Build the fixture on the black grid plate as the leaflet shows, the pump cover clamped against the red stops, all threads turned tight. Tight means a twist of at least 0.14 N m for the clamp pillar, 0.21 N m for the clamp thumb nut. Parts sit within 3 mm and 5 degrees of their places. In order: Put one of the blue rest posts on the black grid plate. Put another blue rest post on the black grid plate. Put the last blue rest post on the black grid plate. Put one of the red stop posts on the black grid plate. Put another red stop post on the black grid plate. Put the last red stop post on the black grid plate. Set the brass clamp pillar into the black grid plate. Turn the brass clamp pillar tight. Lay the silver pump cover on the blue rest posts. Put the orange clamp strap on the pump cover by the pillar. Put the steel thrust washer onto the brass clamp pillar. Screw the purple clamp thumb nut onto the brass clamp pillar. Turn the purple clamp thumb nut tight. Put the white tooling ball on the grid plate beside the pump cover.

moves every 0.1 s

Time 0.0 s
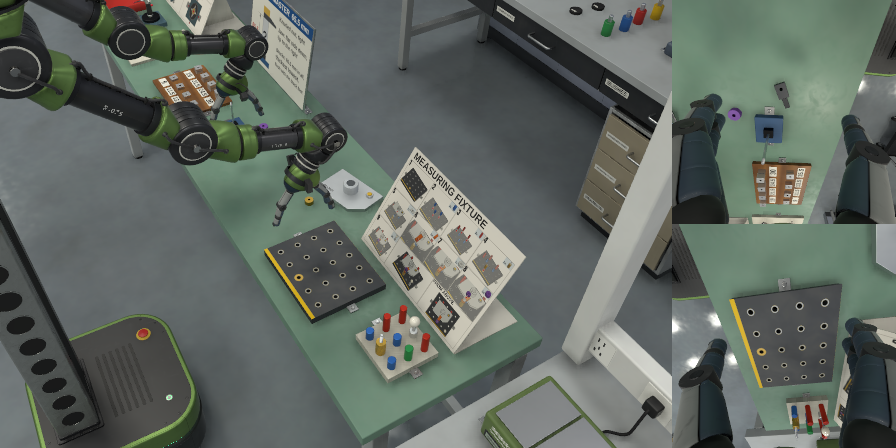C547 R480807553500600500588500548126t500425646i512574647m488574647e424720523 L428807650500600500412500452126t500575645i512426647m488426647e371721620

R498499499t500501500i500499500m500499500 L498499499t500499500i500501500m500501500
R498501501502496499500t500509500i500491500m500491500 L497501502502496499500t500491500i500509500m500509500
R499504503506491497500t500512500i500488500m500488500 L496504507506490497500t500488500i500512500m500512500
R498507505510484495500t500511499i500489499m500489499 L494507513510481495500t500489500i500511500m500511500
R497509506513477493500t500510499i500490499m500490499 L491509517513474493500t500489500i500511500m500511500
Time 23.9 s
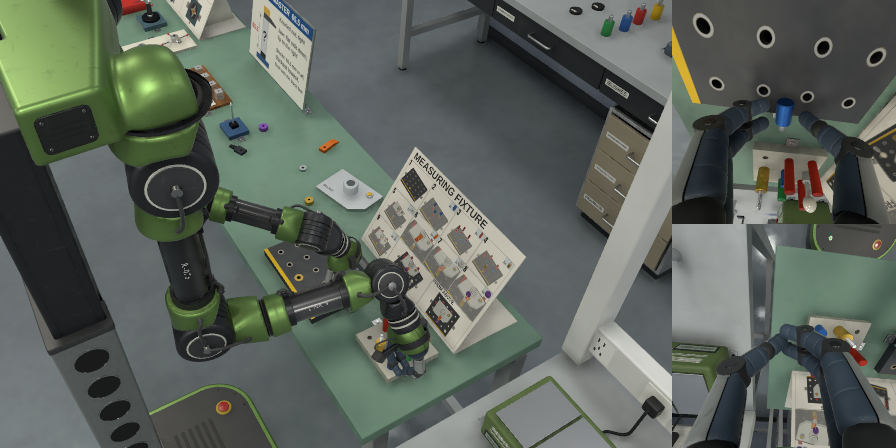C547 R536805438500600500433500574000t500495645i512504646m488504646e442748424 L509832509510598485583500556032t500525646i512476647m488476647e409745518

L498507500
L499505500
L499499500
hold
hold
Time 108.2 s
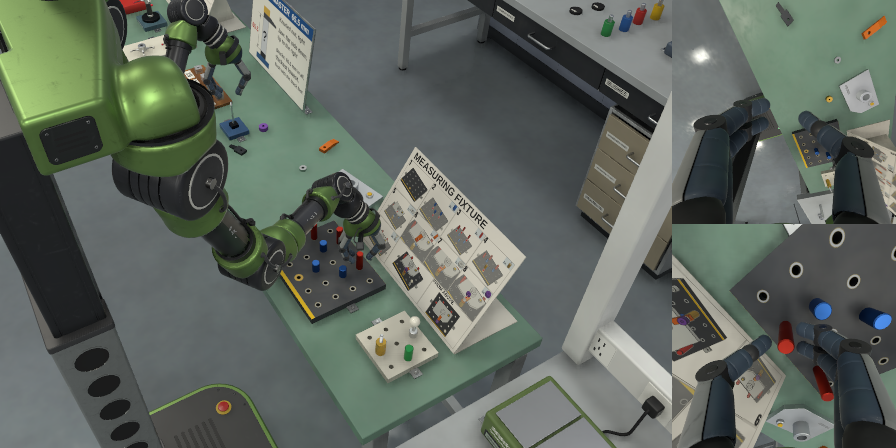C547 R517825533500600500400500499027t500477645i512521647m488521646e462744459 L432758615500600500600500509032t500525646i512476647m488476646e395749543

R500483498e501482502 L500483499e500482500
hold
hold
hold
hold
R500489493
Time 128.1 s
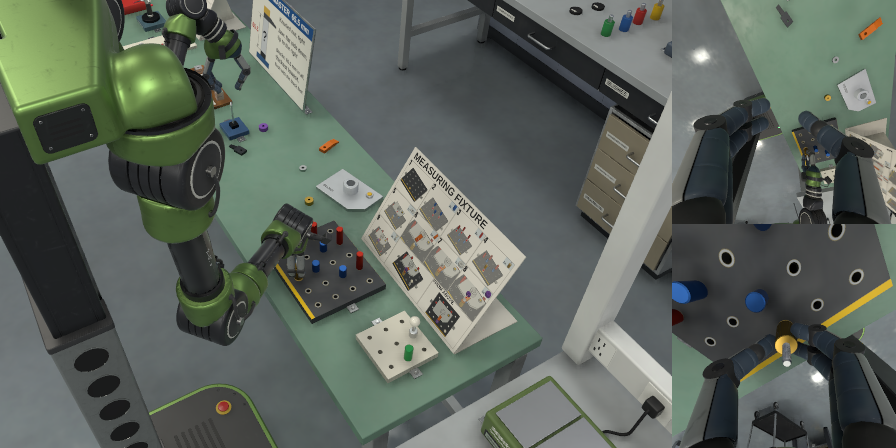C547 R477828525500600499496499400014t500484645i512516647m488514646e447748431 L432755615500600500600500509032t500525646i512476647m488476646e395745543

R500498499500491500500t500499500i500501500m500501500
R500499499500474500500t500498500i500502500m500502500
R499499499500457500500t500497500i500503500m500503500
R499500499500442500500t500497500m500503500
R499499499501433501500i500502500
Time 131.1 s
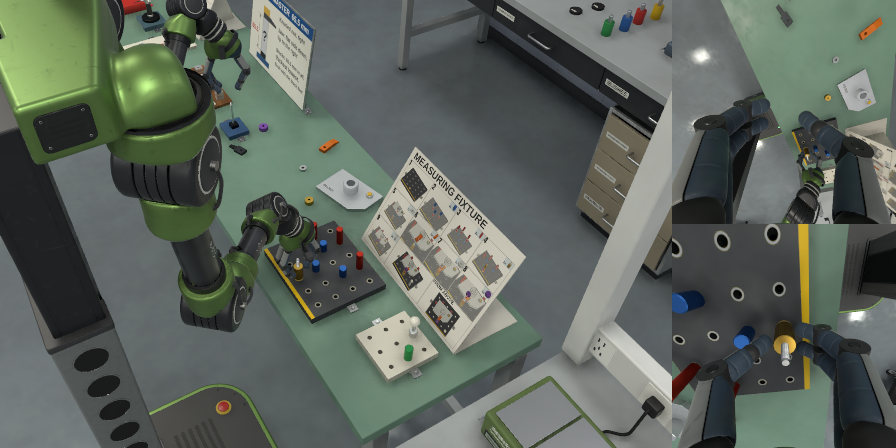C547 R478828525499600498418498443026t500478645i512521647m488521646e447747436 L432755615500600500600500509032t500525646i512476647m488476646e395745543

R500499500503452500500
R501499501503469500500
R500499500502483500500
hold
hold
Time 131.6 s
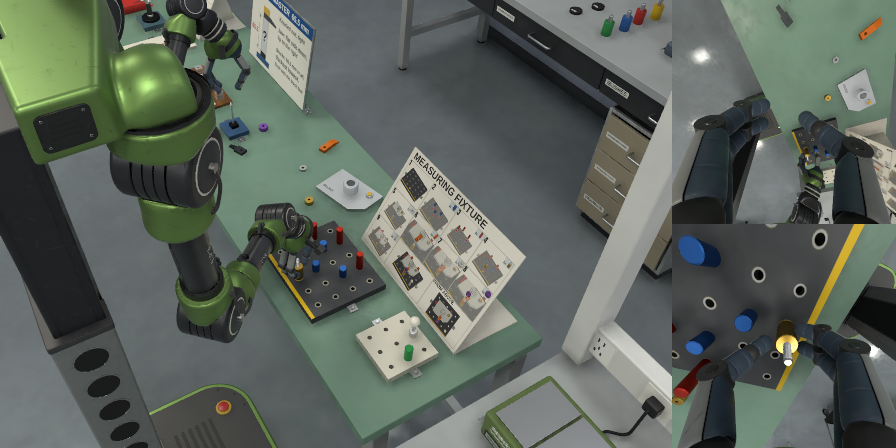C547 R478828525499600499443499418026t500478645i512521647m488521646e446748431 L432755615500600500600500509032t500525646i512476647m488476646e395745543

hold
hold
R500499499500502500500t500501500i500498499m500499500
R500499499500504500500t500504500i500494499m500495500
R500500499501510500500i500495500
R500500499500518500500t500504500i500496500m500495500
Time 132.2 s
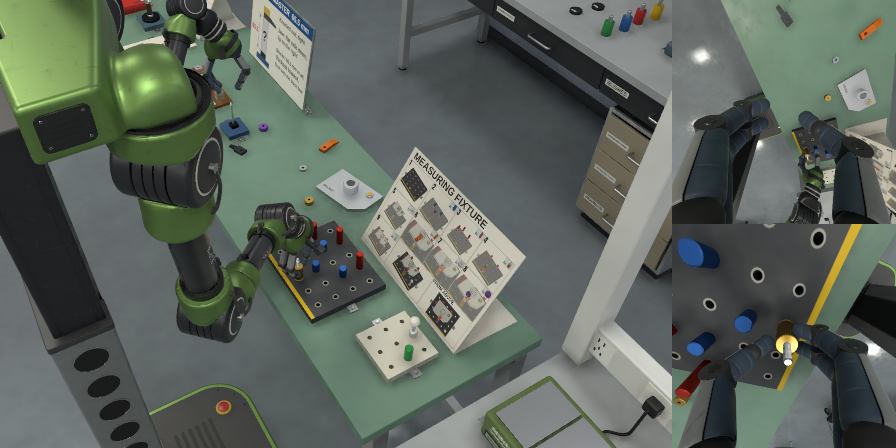C547 R478828525499600500440499420020t500481645i512517646m488518646e446748431 L432755615500600500600500509032t500525646i512476647m488476646e395745543

R500500498500534500500t500504500i500501500m500495500
R500500499500550500500t500504500i500502500m500495500
R501499499500563499500t500501499i500498499m500499499
R501499499500570499500t500507497i500493498m500495498
R501499498500573498500t500512495i500489497m500493497
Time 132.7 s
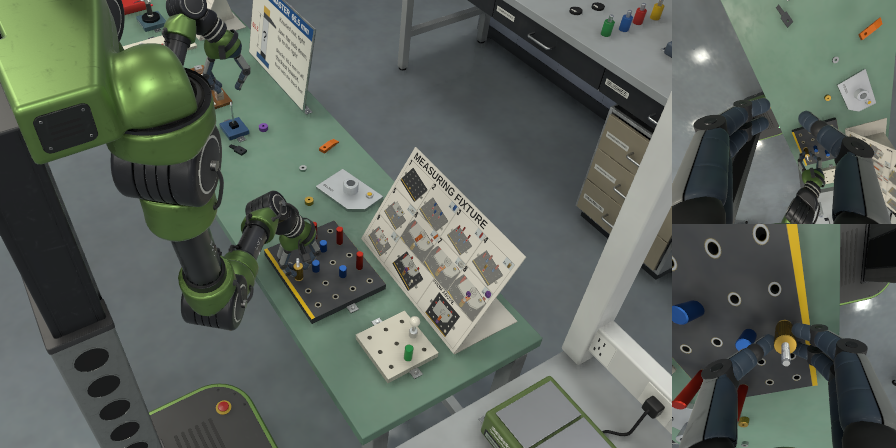C547 R478828525498600500405498470016t500483645i512517646m488514646e447747439 L432755615500600500600500509032t500525646i512476647m488476646e395745543

R501499498500573498500t500513495m500491497
R500498498499573498500t500514494i500489496m500491496
R500498498499573499500t500514494i500488496m500490496
R499498498499573500500
R499498498499573500500
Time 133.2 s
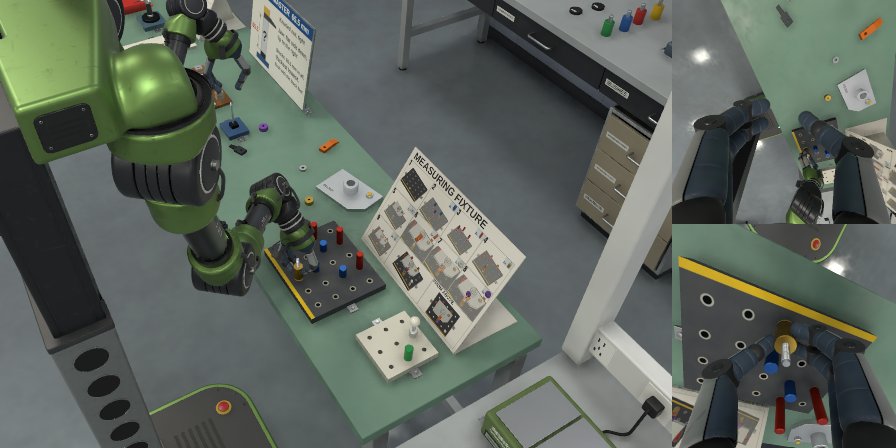C547 R478828525499600501421499562013t500484644i512515646m488513646e450743455 L432755615500600500600500509032t500525646i512476647m488476646e395745543

R499498498499573500500
R499498498499573500500
R499498499499573500500
R498498499499573501500
R498498499500573501500t500512495i500490496m500492497
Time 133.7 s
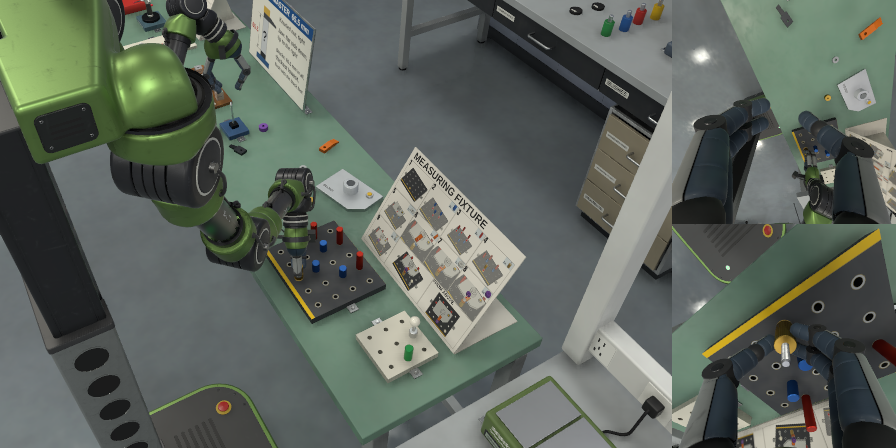C547 R478828524501600501506499600013t500484644i512515646m488513646e456738465 L432755615500600500600500509032t500525646i512476647m488476646e395745543

R498498500500573501500t500514494i500489496m500491496
R499498500500573501500t500512495i500490496m500492497
R499498500500573501500t500514494i500489496m500491496
R499498500500573501500
R499498501500573501500
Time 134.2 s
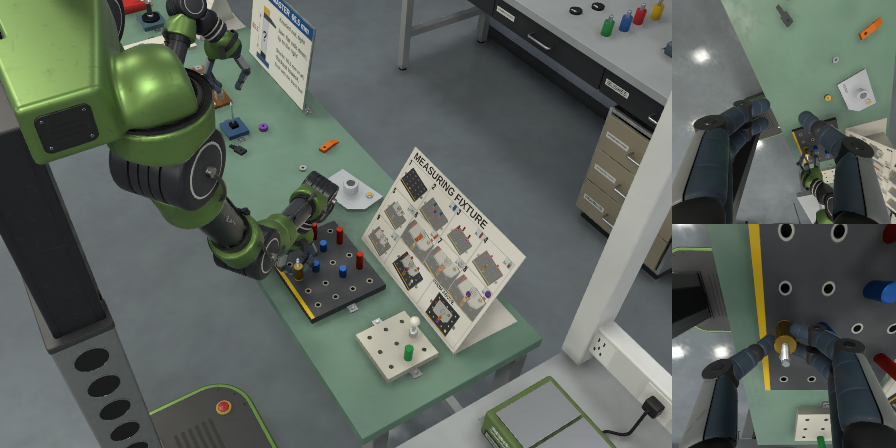C547 R477828524501600500586499552013t500484644i512515646m488513646e460740460 L432755615500600500600500509032t500525646i512476647m488476646e395745543

R499498501500574501500t500512495i500491497m500493497
R499497501501574501500t500510496i500492497m500494498
R500498501501574500500t500512495i500491497m500493497
R500498501501573500500t500513495i500490497m500491497
R500498501501573500500t500514494i500490496
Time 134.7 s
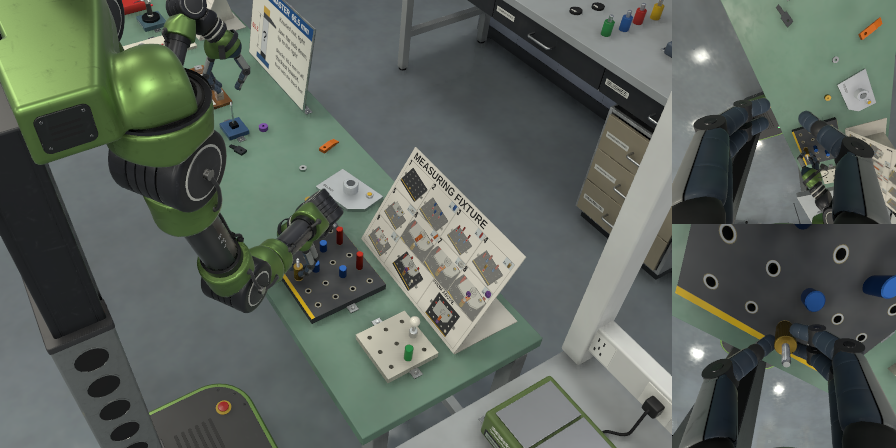C547 R477828525501600498591498458013t500484644i512515646m488513646e455745445 L432755615500600500600500509032t500525646i512476647m488476646e395745543

R500498501501573500500
R501498500501573500500i500489496
R501498500502571500500
R501498500502559500500
R500498500502544499500
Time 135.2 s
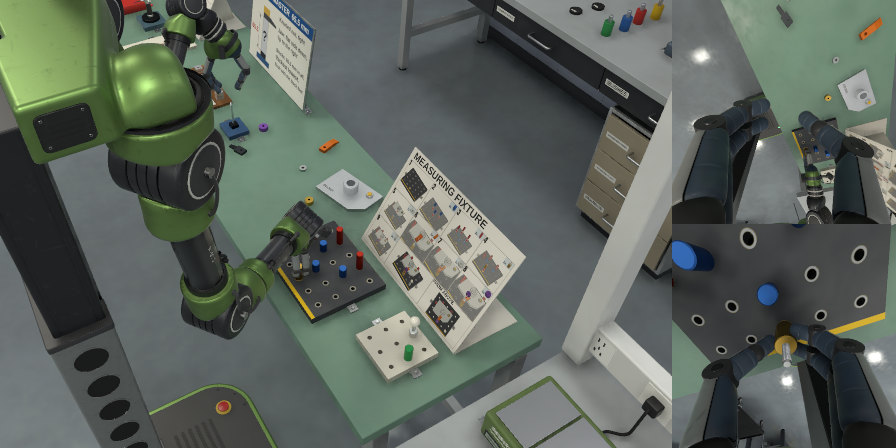C547 R477828525499600498519498402013t500484644i512515646m488513646e448747433 L432755615500600500600500509032t500525646i512476647m488476646e395745543

R500498500502527499500
Rt500509497i500493498m500494498
Ri500493497
Rt500510496i500491496m500492497
Rt500512495i500489496m500491496
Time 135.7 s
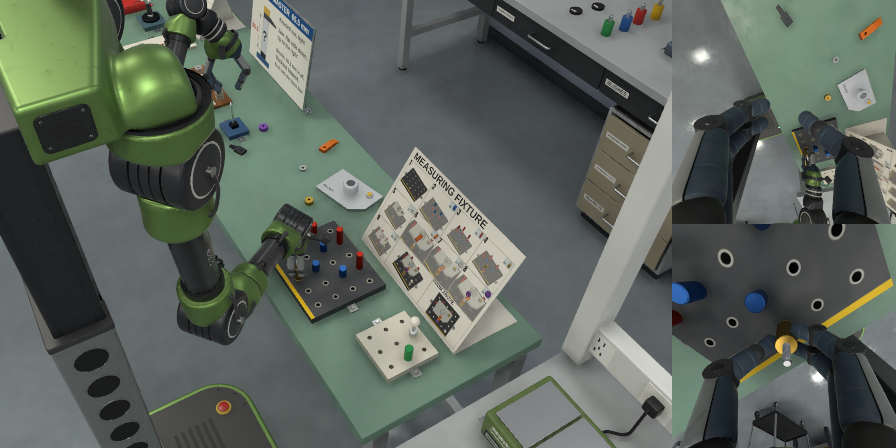C547 R477828525500600499496499400013t500485644i512516646m488514646e447748431 L432755615500600500600500509032t500525646i512476647m488476646e395745543

Rt500513495i500488496m500489496
R500498499500499500500t500510496i500491497m500492497
R500498499500496500500t500503499i500497499m500497499
R500498499500490500500t500499500i500501500m500501500
R500499499500474500500t500498500i500502500m500502500
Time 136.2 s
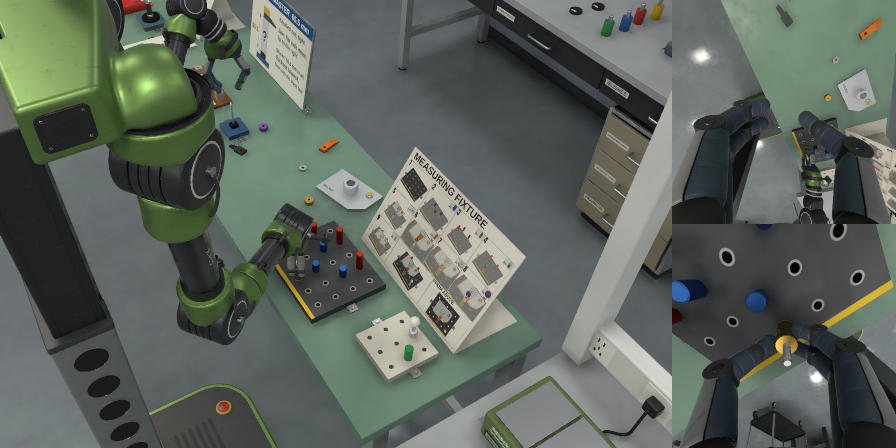C547 R477828525500600499499499400015t500484645i512517647m488515647e447748431 L432755615500600500600500509032t500525646i512476647m488476646e395745543

R500499498500456500500t500496500i500503500m500503500
R499500498500441500500m500503500
R499499499501432501500
R498499499501428501500
R498498499501426502500
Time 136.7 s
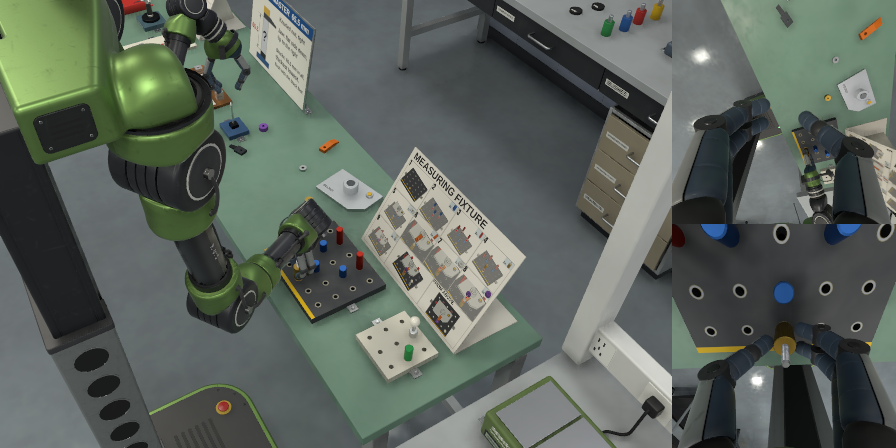C547 R478828525501600498557498418022t500480645i512520647m488519647e451747438 L432755615500600500600500509032t500525646i512476647m488476646e395745543

R498498499501425502500m500502500
R498498498500425502500t500499501
R499499498499426501500i500501500
R499499497499426501500t500499501
R499499497499426501500t500499500
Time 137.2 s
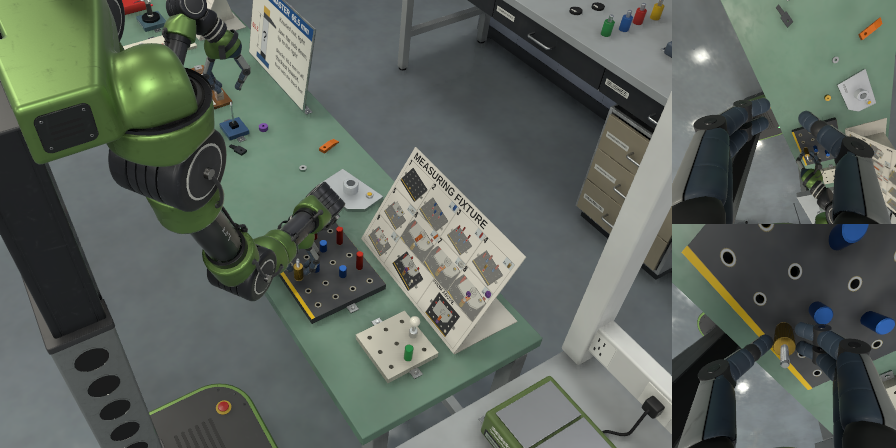C547 R477828525502600501599498511025t500479646i512521647m488521647e458742454 L432755615500600500600500509032t500525646i512476647m488476646e395745543

R499498497498426501500
R499498497498425500500
R500498497498425500500
R500499497499426500500
R500499497499426500500
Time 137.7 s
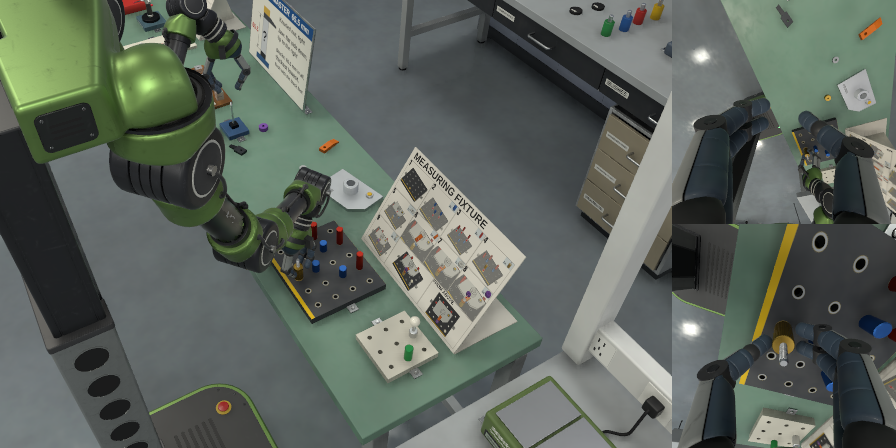C547 R478828525501600501545499589026t500478645i512521647m488521647e459738465 L432755615500600500600500509032t500525646i512476647m488476646e395745543

R500499498499426500500
R500499498499426499500
R500499499499426499500
R500499499499426499500
R500499499499425499500
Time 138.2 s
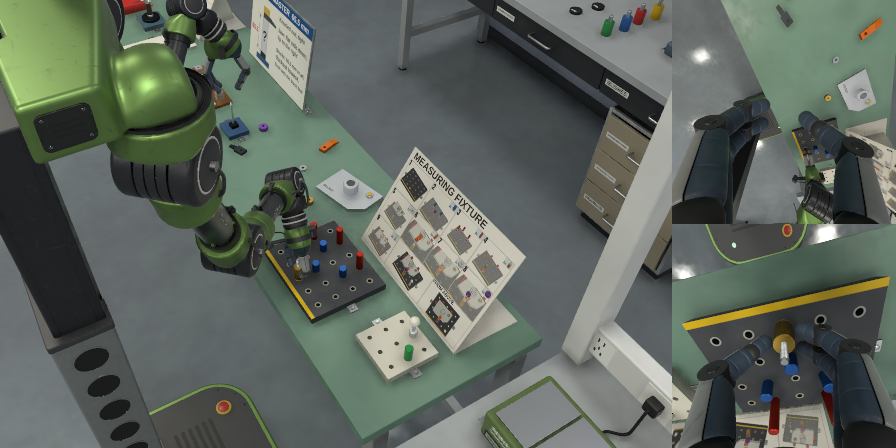C547 R478828525499600501451498587026t500478645i512521647m488521647e452740461 L432755615500600500600500509032t500525646i512476647m488476646e395745543

R500499498500425499500
R500499498500425499500
R500499499500426499500
R500499499501426499500
R499499500501426499500
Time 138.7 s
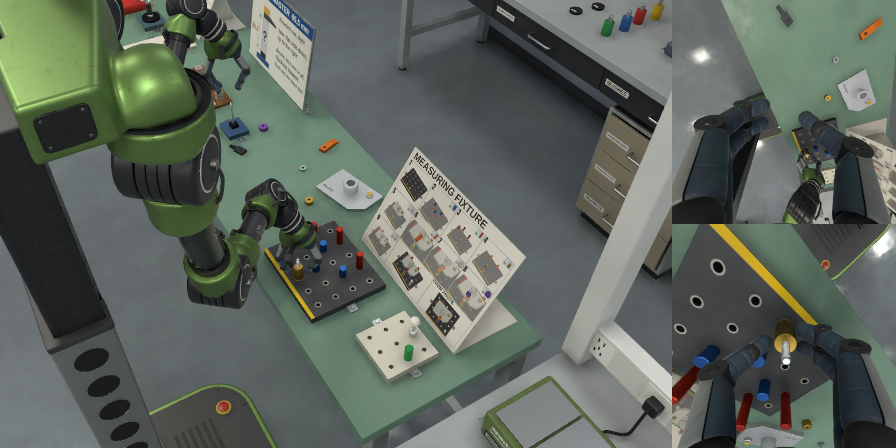C547 R478828525498600500401498517026t500478645i512521647m488521647e448745446 L432755615500600500600500509032t500525646i512476647m488476646e395745543

R499499499502426499500
R499499500502428499500
R500499500502438499500
R500499500502452500500
R501498500502469500500
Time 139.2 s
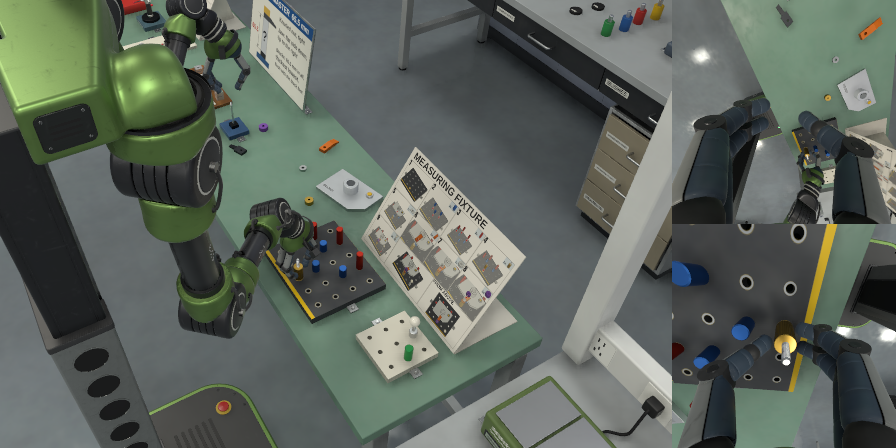C547 R478828525499600498432498427026t500478645i512521647m488521647e446747433 L432755615500600500600500509032t500525646i512476647m488476646e395745543

R500499500502483500500
R500499500
hold
hold
hold
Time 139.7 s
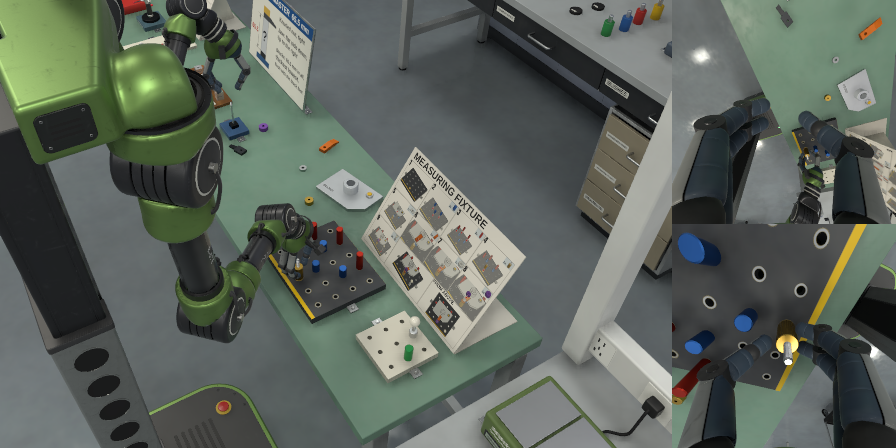C547 R478828526500600500443499418026t500478645i512521647m488521647e446748431 L432755615500600500600500509032t500525646i512476647m488476646e395745543

R500499498500502500500t500501500i500498500m500498500
R500499498500504500500t500505500i500495500m500495500
R500500499500510500500i500495500m500495500
R500500499500517500500t500505500i500495500m500494500
R500500499500533500500t500505500i500499500m500494500
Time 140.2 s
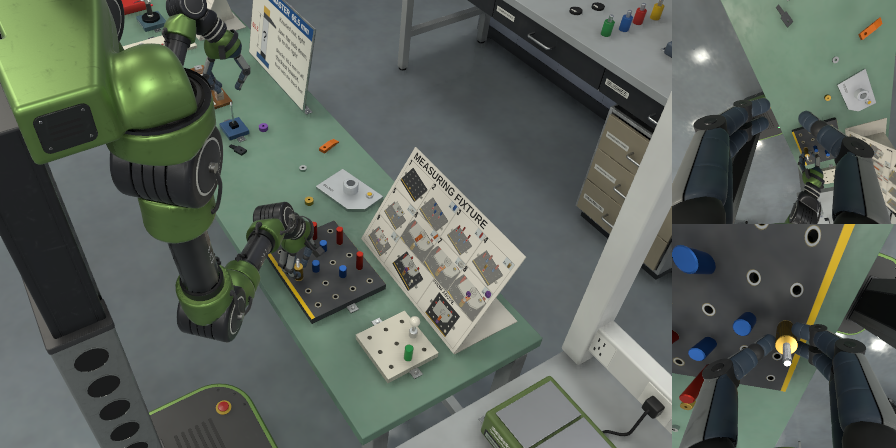C547 R478828525499600500437499423017t500483645i512517647m488516647e446747432 L432755615500600500600500509032t500525646i512476647m488476646e395745543

R500500499500549500500t500502500m500500499
R500500499500562499500t500505498i500495498m500496498
R501500498500569499500t500511495i500490496m500491496
R501499498500572499500t500516492i500487495m500488495
R500498498500573499500m500489496
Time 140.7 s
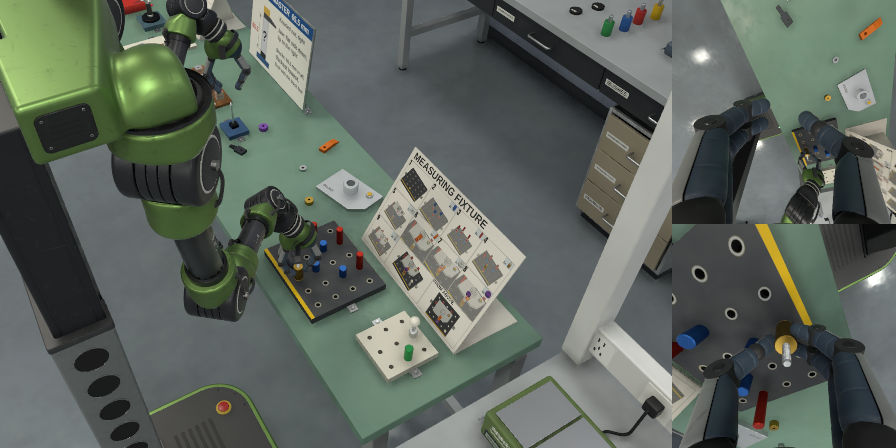C547 R478828525498600501400498497013t500485645i512515646m488514646e447746441 L432755615500600500600500509032t500525646i512476647m488476646e395745543

R500498498499573499500
R499498498499573499500t500514494
R499498498499573499500
R499498499499573500500
R499498499498573500500
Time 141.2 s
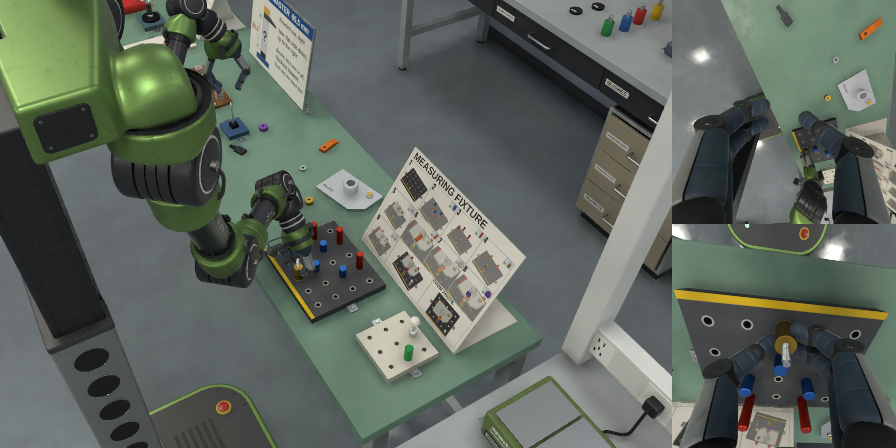C547 R478829525500600502433498574012t500485644i512515646m488513646e451742457 L432755615500600500600500509032t500525646i512476647m488476646e395745543

R499497499498574501500
R499497499499574501500
R498497499499574501500
R498497499499573501500
R498497500499573501500
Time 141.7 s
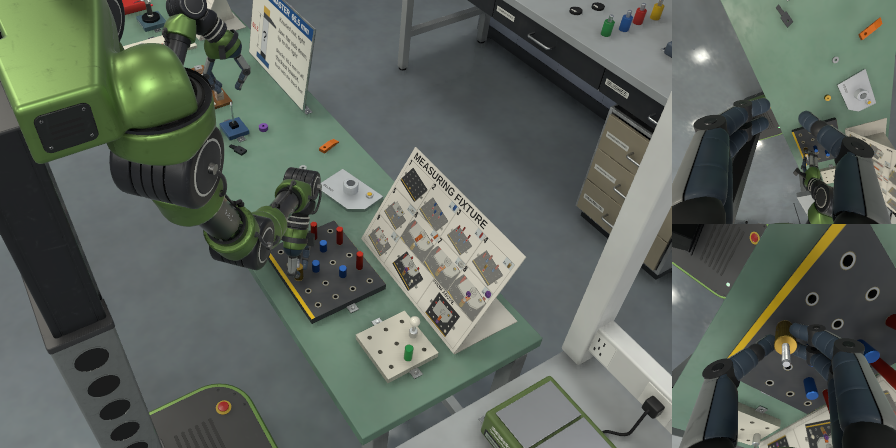C547 R478829524502600501533499595012t500484645i512515646m488513646e457738465 L432755615500600500600500509032t500525646i512476647m488476646e395745543

R499498500500573501500
R499498500500573501500
R499497500501574501500
R499498501501574501500
R499497501501574501500
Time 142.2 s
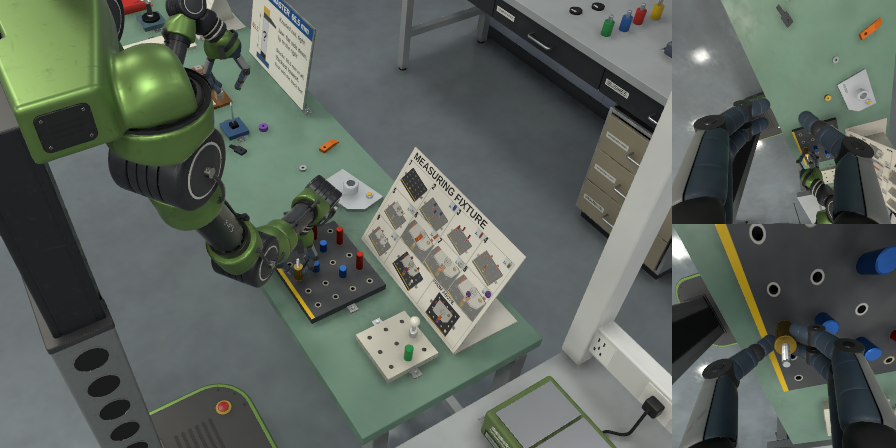C547 R477829524502600499596498527012t500484645i512514646m488513646e459741458 L432755615500600500600500509032t500525646i512476647m488476646e395745543

R499497501502574501500
R500497501502574501500
R500497501502574501500
R500498501502574501500
R500498501502574500500
